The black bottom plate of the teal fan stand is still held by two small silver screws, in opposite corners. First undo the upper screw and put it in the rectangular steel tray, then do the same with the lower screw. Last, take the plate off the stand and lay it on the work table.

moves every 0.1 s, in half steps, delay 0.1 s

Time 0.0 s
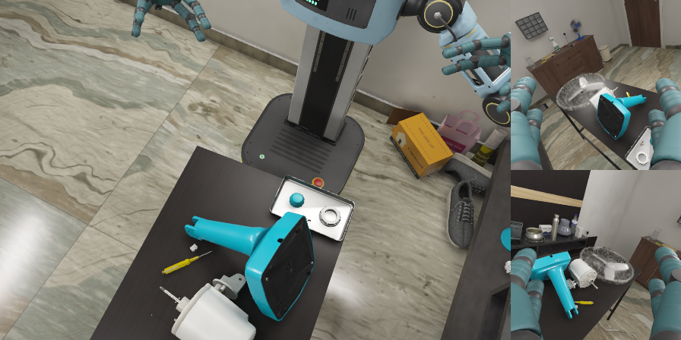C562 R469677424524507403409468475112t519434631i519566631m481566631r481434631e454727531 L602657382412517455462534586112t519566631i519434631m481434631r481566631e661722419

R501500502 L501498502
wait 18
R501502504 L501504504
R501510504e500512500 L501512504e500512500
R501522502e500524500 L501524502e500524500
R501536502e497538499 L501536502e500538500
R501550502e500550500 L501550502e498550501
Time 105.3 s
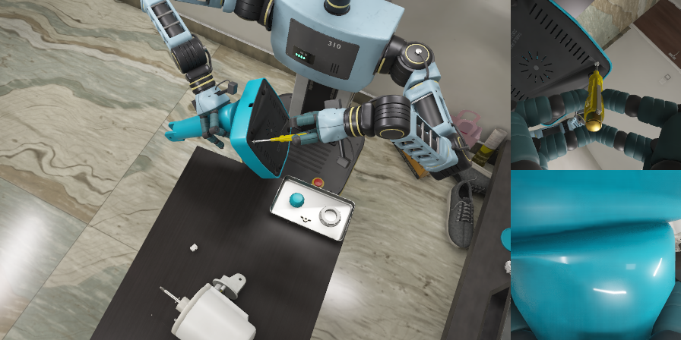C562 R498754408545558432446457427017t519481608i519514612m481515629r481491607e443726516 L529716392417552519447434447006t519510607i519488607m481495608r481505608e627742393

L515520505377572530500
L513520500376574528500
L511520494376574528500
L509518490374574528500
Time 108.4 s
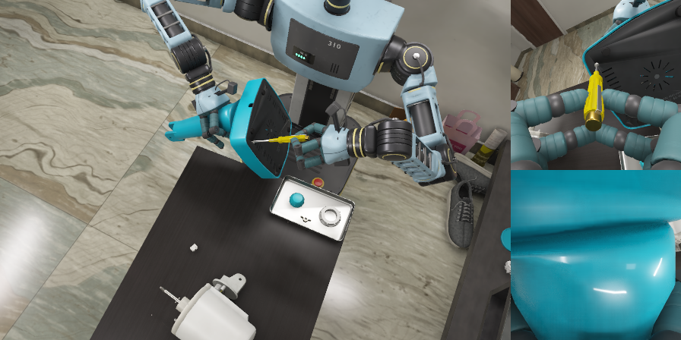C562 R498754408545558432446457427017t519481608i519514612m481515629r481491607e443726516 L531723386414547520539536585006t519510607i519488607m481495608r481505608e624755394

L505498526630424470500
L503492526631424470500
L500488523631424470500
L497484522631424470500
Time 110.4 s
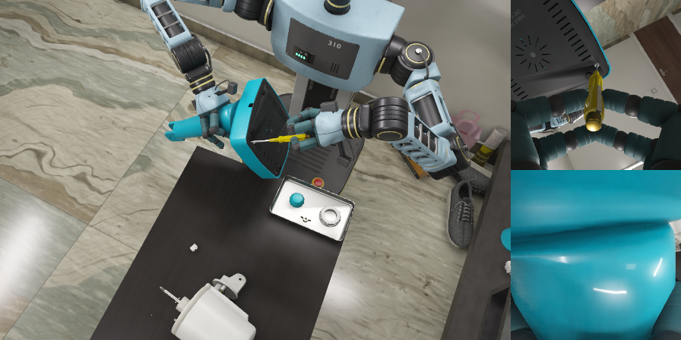C562 R498754408545559433446457427016t519481608i519514612m481515629r481491607e443726516 L528715391417552520453454424006t519510607i519488607m481495608r481505608e625741393

L513502508440536515500
L519506510412552521500
L517512511390564525500
L516516509380570528500
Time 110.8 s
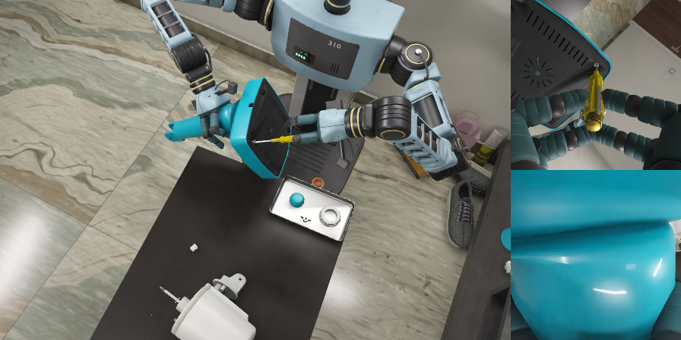C562 R498754408545558432446457427016t519481608i519514612m481515629r481491607e443726516 L530716392416552519446429454006t519510607i519488607m481495608r481505608e626743393

L514520503376572528500
L515520499377572530500
L511520496376574528500
L510518492377574530500
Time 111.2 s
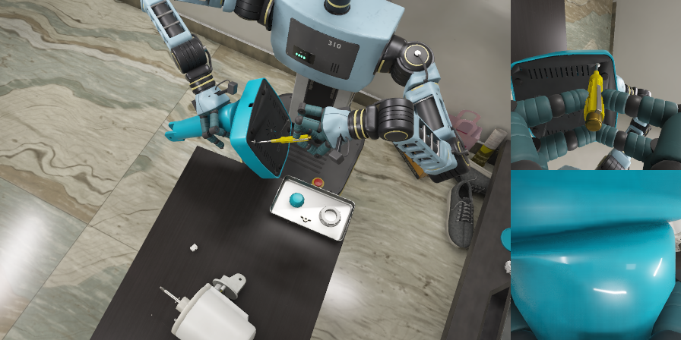C562 R498754408545558432446457427016t519481608i519514612m481515629r481491607e443726516 L532719392415550517456415529006t519510607i519488607m481495608r481505608e628747394

L509516488375574530500
L507514483375574530500
L504510482375574530500
L500506481374572528500
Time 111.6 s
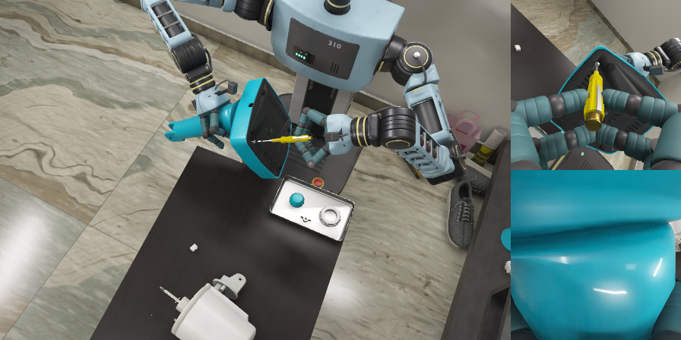C562 R498754408545558432446457427016t519481608i519514612m481515629r481491607e443726516 L533722390414548518492453588006t519510607i519488607m481495608r481505608e628752395

L497502480374572528500
L495498481375572530500
L493494481375574530500
L492492484382570527500
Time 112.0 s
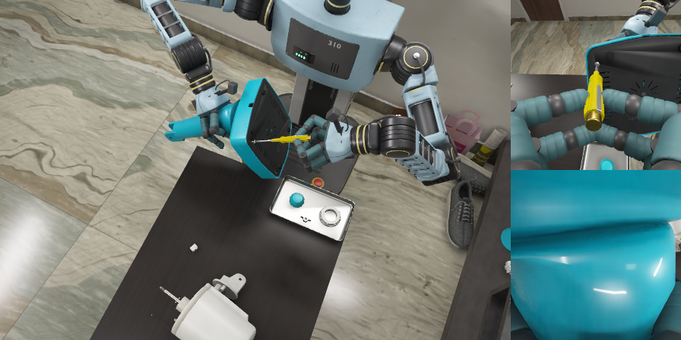C562 R498754408545558432446457427016t519481608i519514612m481515629r481491607e443726516 L532722386414547519532520593006t519510607i519488607m481495608r481505608e626754395

L492494490414552520500
L494496496449530512500
hold
hold
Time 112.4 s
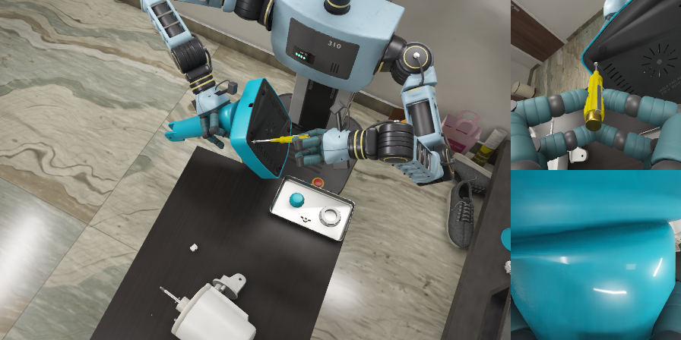C562 R498754408545558432446457427016t519481608i519514612m481515629r481491607e443726516 L531722384414547521549561563006t519510607i519488607m481495608r481505608e622754394

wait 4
L501498502
L499500503
L497502503
hold
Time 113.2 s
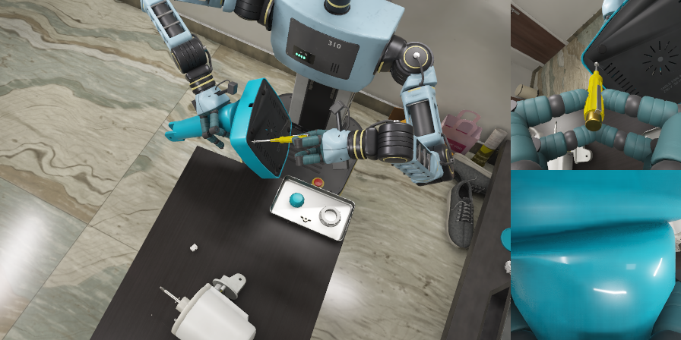C562 R498754408545558432446457427016t519481608i519514612m481515629r481491607e443726516 L531721384414547521549562561006t519510607i519488607m481495608r481505608e622754394

L499500503
hold
hold
L505502509539476490500i499519483e503506501
L507506514578454480500i499519483
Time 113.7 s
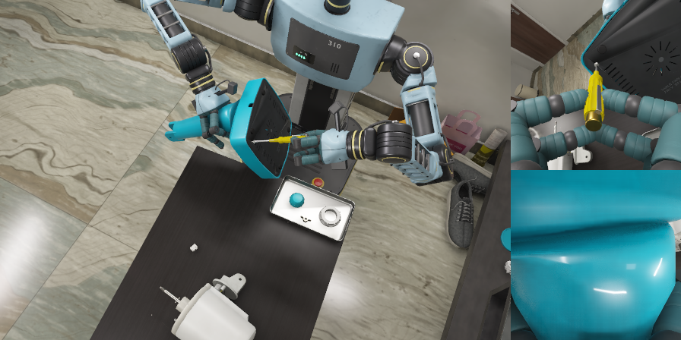C562 R498754408545558432446457427016t519481608i519514612m481515629r481491607e443726516 L530722384414547521549562561006t519510607i519488607m481495608r481505608e622754394

L509506520609434473500i499519483
L509504524623428470500i499519483
L507500525628424471500i499519483
L506496528630424470500i499519483
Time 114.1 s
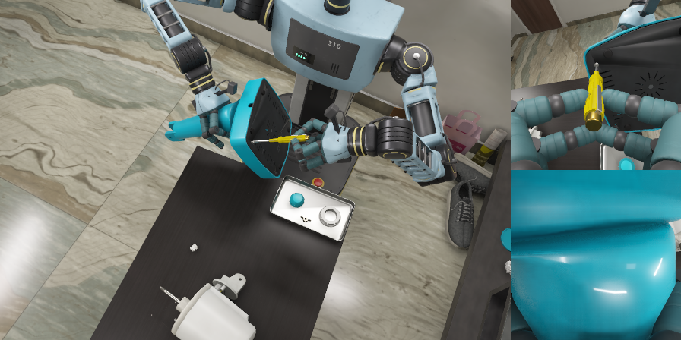C562 R498754408545558432446457427016t519481608i519514612m481515629r481491607e443726516 L531723386414547519531519593006t519510607i519488607m481495608r481505608e624755394

L503492526630422470500i499519483
L500488523631422470500i499519483
L497484520631422470500i499519483
L493482517631424470500i499519483
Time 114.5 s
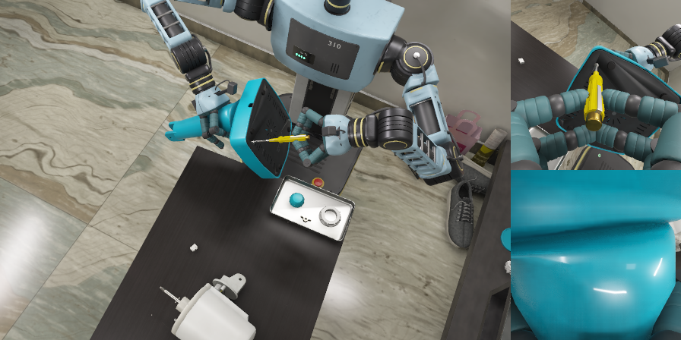C562 R498754408545558432446457427016t519481608i519514612m481515629r481491607e443726516 L532722390414549517489450586006t519510607i519488607m481495608r481505608e627753394

L492478513631424470500i499519483
L491478510630424470500i499519483
L489478504630422470500i499519483
L489478500630422470500i499519483
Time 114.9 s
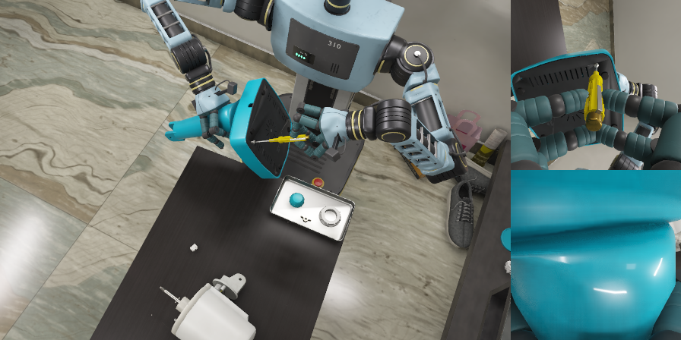C562 R498754408545558432446457427016t519481608i519514612m481515629r481491607e443726516 L530719392416551518453414521006t519510607i519488607m481495608r481505608e627748394

L489480493631422470500i499519483
L490482491625428470500i499519483
L493488492592446478500i499519483
Li499519483
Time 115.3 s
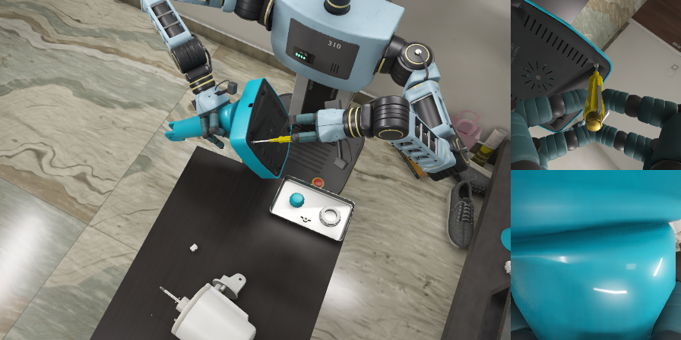C562 R498754408545558432446457427016t519481608i519514612m481515629r481491607e443726516 L529716391417552519447437443006t519510607i519488607m481495608r481505608e625743393

Li499519483
L501498502i499519483
Li499519483
Li499519483
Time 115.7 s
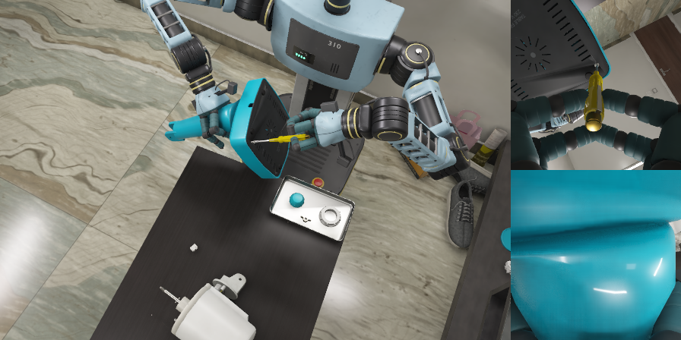C562 R498754408545559432446457427016t519481608i519514612m481515629r481491607e443726516 L528715391417552520453455424006t519510607i519488607m481495608r481505608e625741393

L501498502498500501500i499519483
L506498504489508504500i499519483
L510498505471518508500i499519483
L515502507440536515500i499519483
L519506510412552521500i499519483
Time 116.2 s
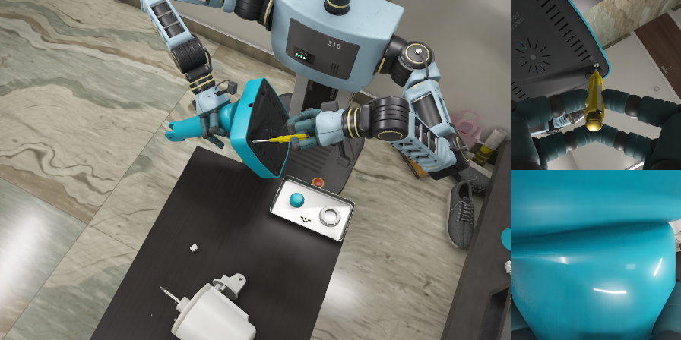C562 R498754408545558432446457427016t519481608i519514612m481515629r481491607e443726516 L528715391417552520451450429006t519510607i519488607m481495608r481505608e625742393

L517512511390564525500i499519483
L516516509380570528500i499519483
L514520503377572530500i499519483
L515520499377572530500i499519483
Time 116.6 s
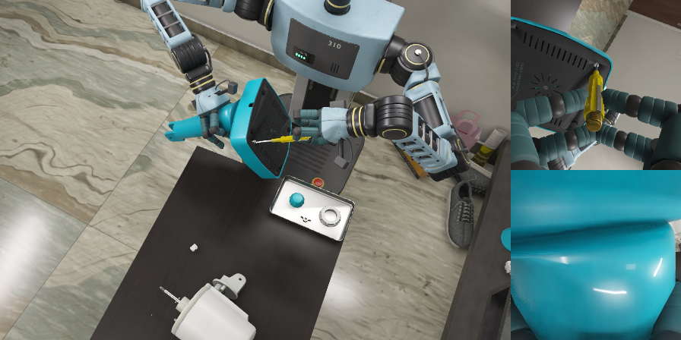C562 R498754408545558432446457427016t519481608i519514612m481515629r481491607e443726516 L531717392416552518446418481006t519510607i519488607m481495608r481505608e627745393

L511520496376574528500i499519483e499538504
L510518492376574528500i499519483
L507516489374574528500i499519483
L505514485375574530500i499519483
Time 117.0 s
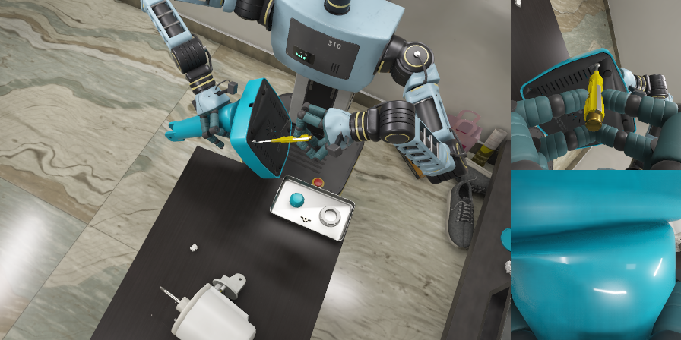C562 R498754408545558432446457427016t519481608i519514612m481515629r481491607e443726516 L532720391415550517467424556006t519510607i519488607m481495608r481505608e628750394

L504510482375574530500i499519483
L501506480377574530500i499519483
L499502479375574530500i499519483
L495500481375572530500i499519483
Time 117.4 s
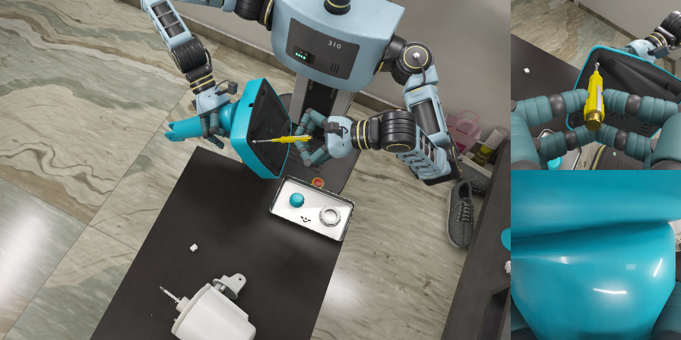C562 R498754408545558432446457427016t519481608i519514612m481515629r481491607e443726516 L533722388414548518508477597006t519510607i519488607m481495608r481505608e626754395

L493496481375572530500i499519483
L492492484380568528500i499519483
L492492490413550519500i499519483
L494496496449530512500i499519483
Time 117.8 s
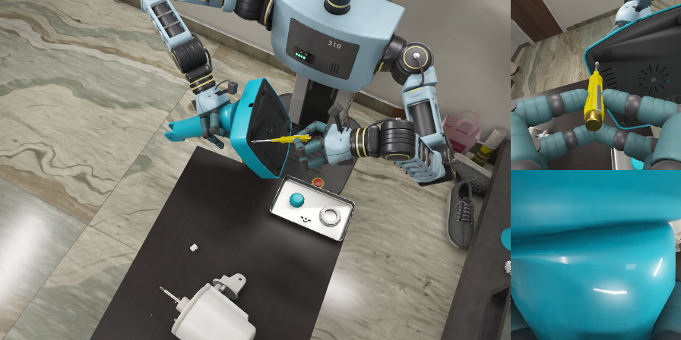C562 R498754408545558432446457427016t519481608i519514612m481515629r481491607e443726516 L532722385414547520542544579006t519510607i519488607m481495608r481505608e623755394

Li499519483
Li499519483
Li499519483
Li499519483
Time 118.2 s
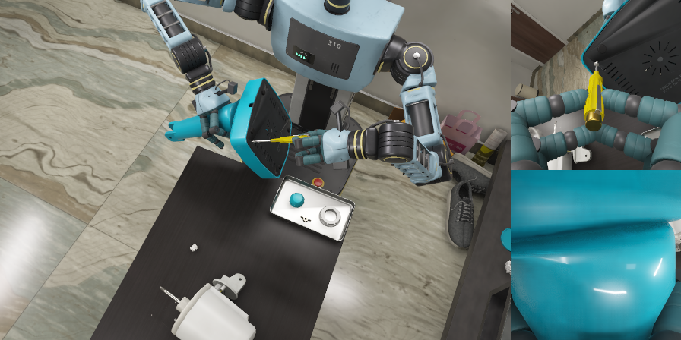C562 R498754408545558432446457427016t519481608i519514612m481515629r481491607e443726516 L531721384414547521549562561006t519510607i519488607m481495608r481505608e621755394

Li499519483
Li499519483
Li499519483
Li499519483
L501498502i499519483
L499500503i499519483
L497500503i499519483
Li499519483
Li499519483
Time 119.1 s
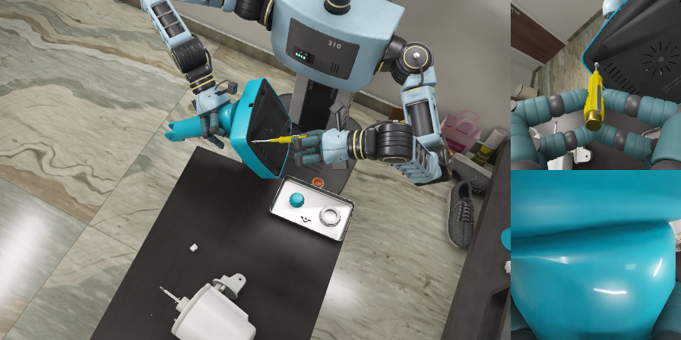C562 R498754408545558432446457427016t519481608i519514612m481515629r481491607e443726516 L530722384414547521549562561006t519510607i519488607m481495608r481505608e621755394

Li499519483
Li499519483
Li499519483
Li499519483
L501500504506496498500i499519483
L505502509539476490500i499519483
L509506514576454481500i499519483
L509506520608436474500i499519483
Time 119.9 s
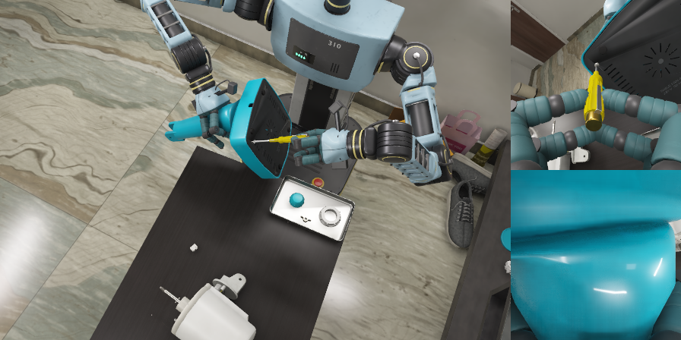C562 R497754408545558432446457427016t519481608i519514612m481515629r481491607e443726516 L530722384414547521548558566006t519510607i519488607m481495608r481505608e621755394

L511506524621428471500i499519483
L507500525628426471500i499519483
L505496526630424470500i499519483e513492500
L502492525630424470500i499519483e510486498
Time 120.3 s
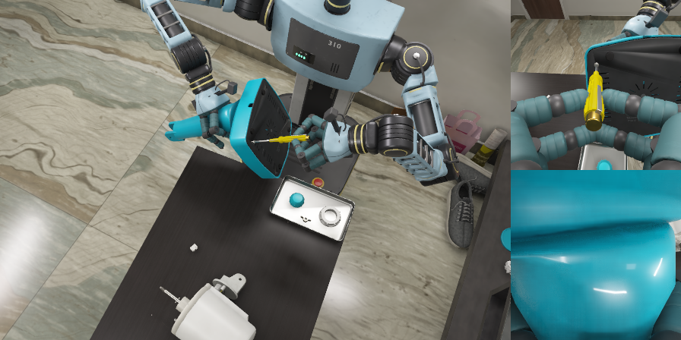C562 R498754408545558432446457427016t519481608i519514612m481515629r481491607e443726516 L532723387414548518521501598006t519510607i519488607m481495608r481505608e626755395

L500488523631422470500i499519483e503482497
L497484522631422470500i499519483
L496482518631422470500i499519483
L492480513630424470500i499519483
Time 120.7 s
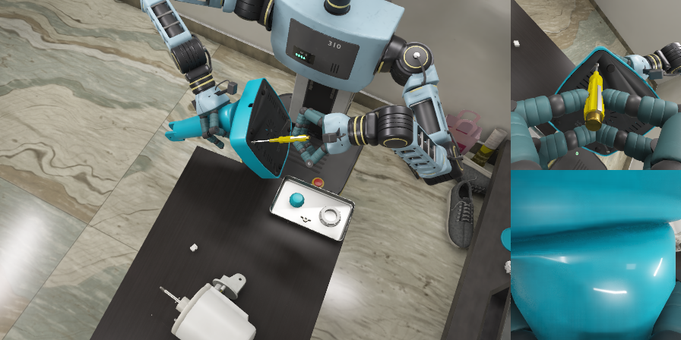C562 R498754408545558433446457427016t519481608i519514612m481515629r481491607e443726516 L532721391415549517478436574006t519510607i519488607m481495608r481505608e627752394

L491478510630424470500i499519483
L489478504630424470500i499519483
L489478500631422470500i499519483
L489480493631422470500i499519483
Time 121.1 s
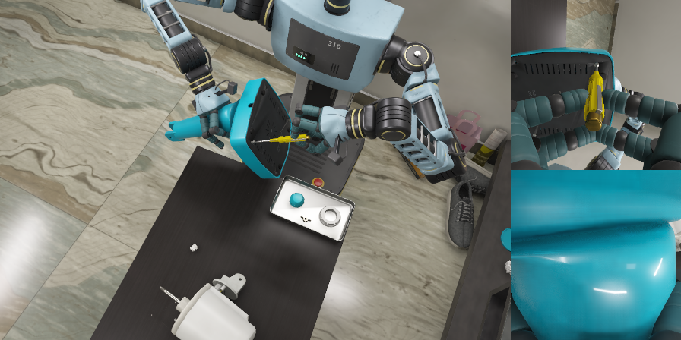C562 R498754408545559433446457427016t519481608i519514612m481515629r481491607e443726516 L530718392416551518448414501006t519510607i519488607m481495608r481505608e626747394

L490482491625426470500i499519483
L493488492590446478500i499519483
L497492497553468487500i499519483
Li499519483
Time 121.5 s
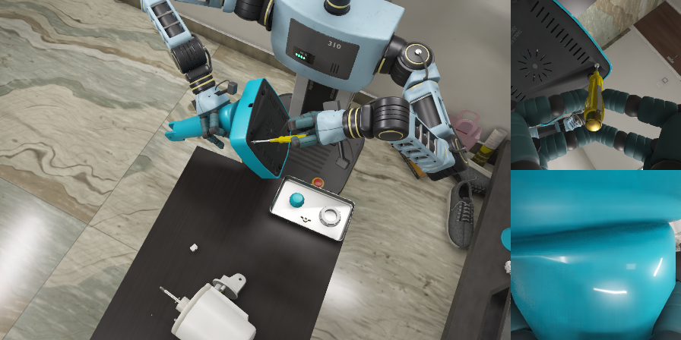C562 R498754408545559433446457427016t519481608i519514612m481515629r481491607e443726516 L528716391417552520450447432006t519510607i519488607m481495608r481505608e625743393

Li499519483
Li499519483
Li499519483
L501500502498502501500i499519483
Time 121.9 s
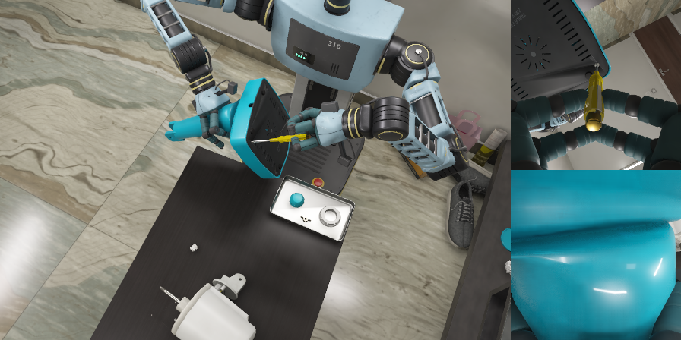C562 R498754408545559433446457427016t519481608i519514612m481515629r481491607e443726516 L528715391417552520454455424006t519510607i519488607m481495608r481505608e625742393

L505498502486508503500i499519483
L510498505470518506500i499519483
L515502507440536515500i499519483
L519508510412552521500i499519483
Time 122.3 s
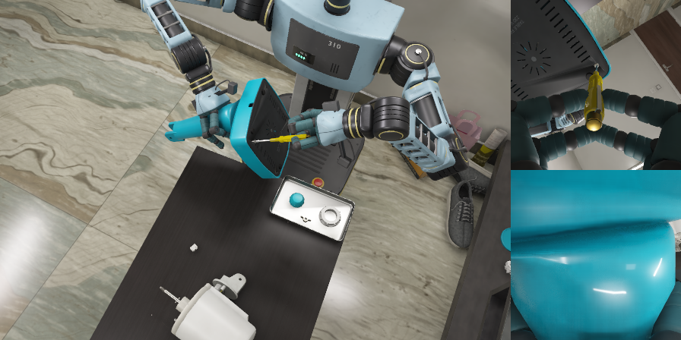C562 R498754408545558432446457427016t519481608i519514612m481515629r481491607e443726515 L529715391417552520450447431006t519510607i519488607m481495608r481505608e625742393

L519512510391564527500i499519483
L516516509380570528500i499519483
L514518503377572530500i499519483
L513520500376574528500i498519483
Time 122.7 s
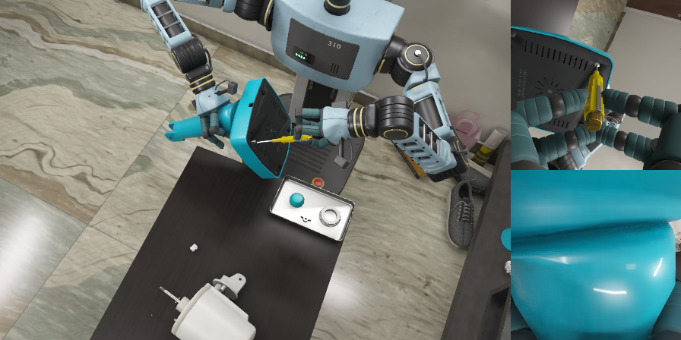C562 R498754408545558432446457427016t519481608i519514612m481515629r481491607e443726516 L531717392416551518447416490006t519510607i519488607m481495608r481505608e627746393

L511520496376574528500i498519483
L510518492376574528500i498519483
L507516489375574530500i498519483
L505514485375574530500i498519483
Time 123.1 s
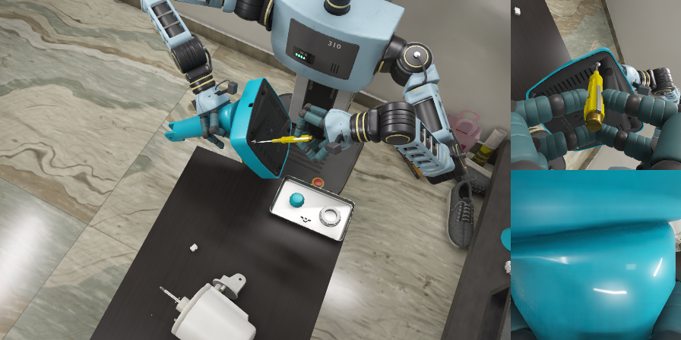C562 R498754408545558432446457427016t519481608i519514612m481515629r481491607e443726516 L533720391415550517471428564006t519510607i519488607m481495608r481505608e628750394

L502510482375574530500i498519483
L501506478375574530500i498519483
L497502480375574530500i498519483
L496498478375572530500i498519483
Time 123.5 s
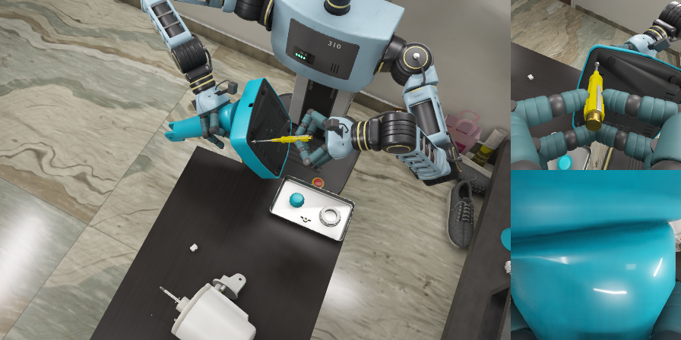C562 R498754408545558432446457427016t519481608i519514612m481515629r481491607e443726516 L533722388414548519513485598006t519510607i519488607m481495608r481505608e627754395

L493494481375572530500i498519483
L492492484382568527500i498519483
L492492490414550520500i498519483
L494496496449530512500i498519483
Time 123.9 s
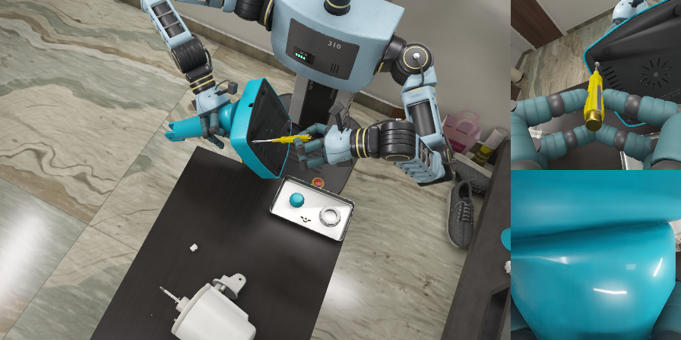C562 R498754408545558432446457427016t519481608i519514612m481515629r481491607e443726516 L532722384414547520545550574006t519510607i519488607m481495608r481505608e623755394

Li498519483
Li498519483
Li498519483
L501498504i498519483
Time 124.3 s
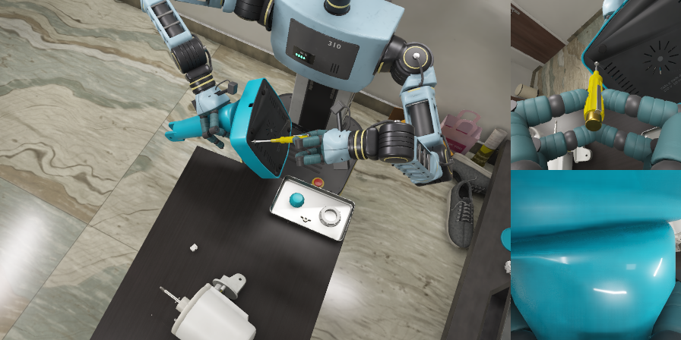C562 R498754408545558432446457427016t519481608i519514612m481515629r481491607e443726516 L531721384414547521549562561006t519510607i519488607m481495608r481505608e622755394

Li498519483
Li498519483
Li498519483
Li498519483
Li498519483
L499500503i498519483
L497502503i498519483
Li498519483
L499500503i498519484
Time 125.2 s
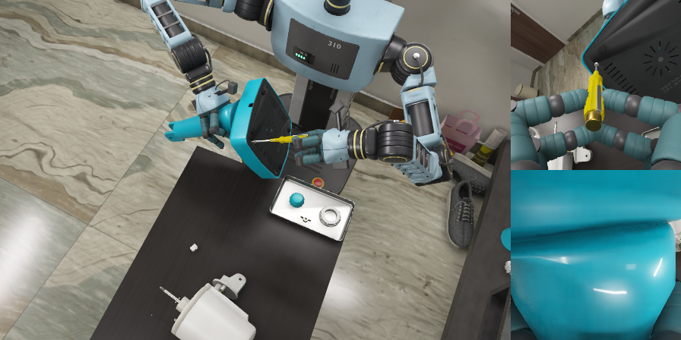C562 R498754408545558432446457427016t519481608i519514612m481515629r481491607e443726516 L531722384414547521549562561006t519510607i519488607m481495608r481505608e621755394

Li498519484
Li498519484
Li498519483
Li498519483
L501500504506496498500i498519483
L505502509539478490500i498519483e501506502
L507506514576454481500i498519483
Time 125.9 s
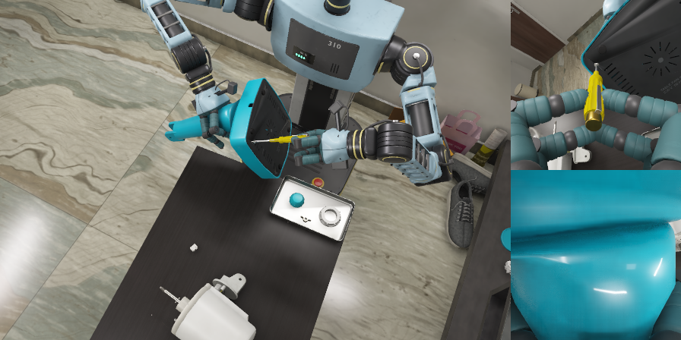C562 R498754408545558432446457427016t519481608i519514612m481515629r481491607e443726516 L530722384414547521548561563006t519510607i519488607m481495608r481505608e621755394

L509506520608436474500i498519483
L511504524621428471500i498519483
L509500524628424471500i498519483
L505496526630424470500i498519483
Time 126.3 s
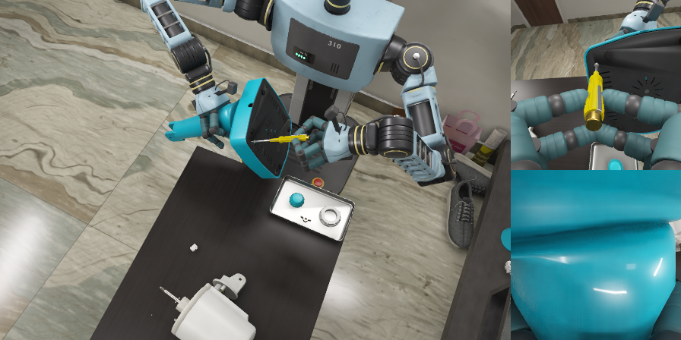C562 R498754408545558432446457427016t519481608i519514612m481515629r481491607e443726516 L532723387414547519526510596006t519510607i519488607m481495608r481505608e624755395

L502492525630424470500i498519483
L500488523631424470500i498519483
L497484522631424470500i498519483
L496482518631422470500i498519483
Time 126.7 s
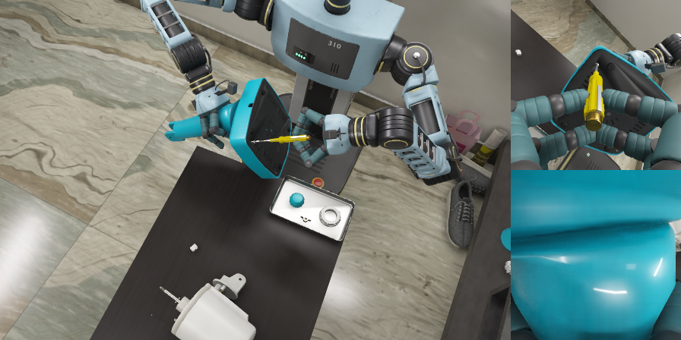C562 R498754408545558433446457427016t519481608i519514612m481515629r481491607e443726516 L532721390415549517484443580006t519510607i519488607m481495608r481505608e626753394

L492480513630422470500i498519483
L491478510630422470500i498519483
L489478504631424470500i498519483
L489478500631424470500i498519483
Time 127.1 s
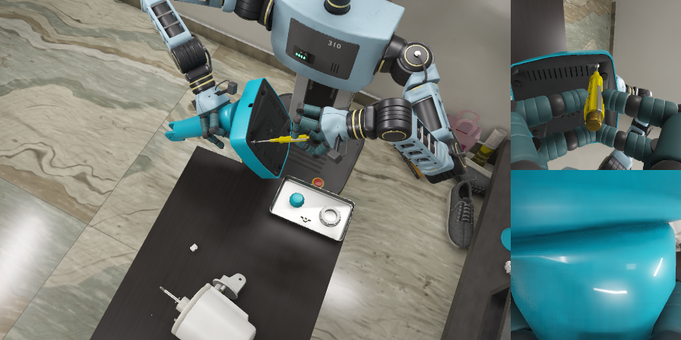C562 R498754408545558432446457427016t519481608i519514612m481515629r481491607e443726516 L531718392416551517450414511006t519510607i519488607m481495608r481505608e627748394

L489480493631424470500i498519483
L488482491623426470500i498519483e482478496
L494486494590446478500i498519483e484486497
L497492497553468487500i498519483e493490498
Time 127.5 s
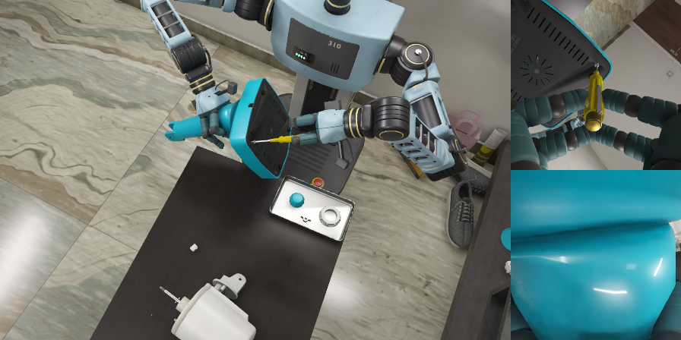C562 R498754408545559432446457427016t519481608i519514612m481515629r481491607e443726516 L529716391417552519449442437006t519510607i519488607m481495608r481505608e625744393

Li498519483e496498499
Li498519483
Li498519483
Li498519483
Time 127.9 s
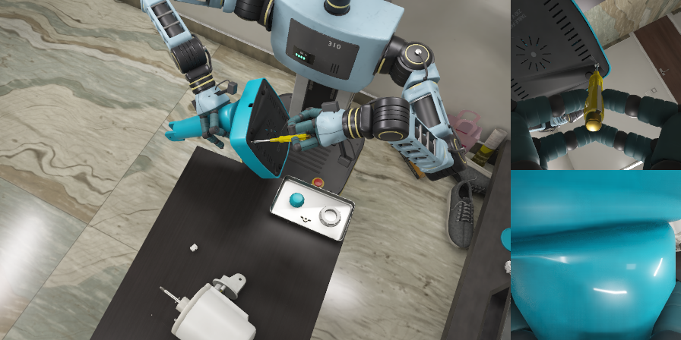C562 R498754408545559432446457427016t519481608i519514612m481515629r481491607e443726516 L528715391417552520453455424006t519510607i519488607m481495608r481505608e624743393

L501500502498502501500i498519483
L505498502486508503500i498519483
L510498505470518506500i498519483
L515502507439534513500i498519483
L519508510412552521500i498519483
